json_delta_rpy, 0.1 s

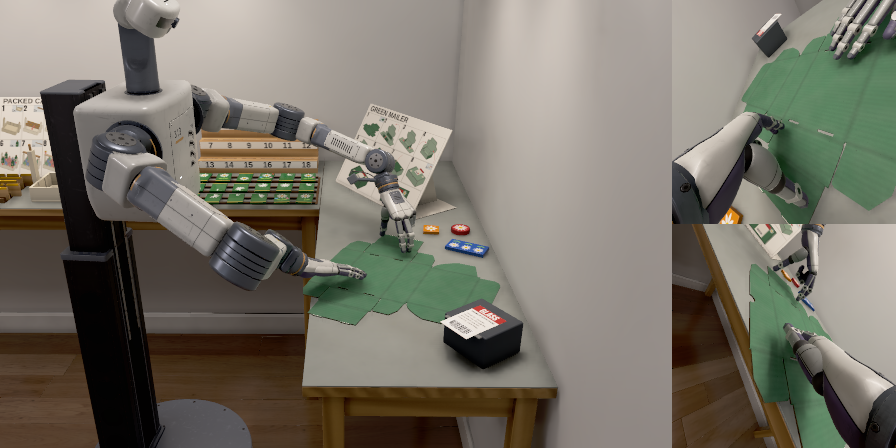R 454 2 787, 25 2 -97, 71 67 20, 28, tips 55 104 75, 26 141 100, 4 153 102, -18 145 97, -40 123 85. L 610 263 827, 0 0 -100, -57 82 0, 96, tips 15 12 123, 23 -106 124, 6 -106 125, -10 -40 66, -21 -39 59. Base. Camera 619 -1363 1594, -10 91 -40, 99 10 0

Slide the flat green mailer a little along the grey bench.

{"right": {"position": {"x": -0.3, "y": -0.2, "z": -4.9}}, "left": {"position": {"x": -0.3, "y": 0.6, "z": -5.2}}}
